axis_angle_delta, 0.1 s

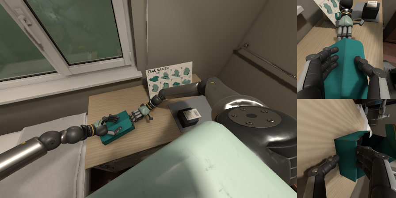R 484 -125 54, -1 86 -52, -2 52 86, 42, tips 0 -28 145, 23 32 147, 0 32 147, -23 32 147. L 459 -9 163, 13 -78 -61, -99 -4 -17, 42, tips 0 30 145, 23 -29 147, 0 -29 147, -23 -30 147. Base. Head -30 52. Camera 116 -39 780, 53 -31 -79, -50 -87 0

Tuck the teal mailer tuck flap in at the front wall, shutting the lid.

right position: -0.1 0.2 -0.9; rotation: -0.87 0.45 -0.21 1.4; gripper: 2.7; thumb: 0.0 0.0 0.0; index: 0.0 -0.9 -0.1; middle: 0.0 -0.9 0.0; ring: 0.0 -0.8 -0.1
left position: 0.1 0.0 0.0; rotation: -0.44 0.86 -0.28 0.2; gripper: 4.1; thumb: 0.0 0.0 0.0; index: 0.0 0.0 0.0; middle: 0.0 0.0 0.0; ring: 0.0 0.2 -0.1
base: 0.0 0.0 0.0
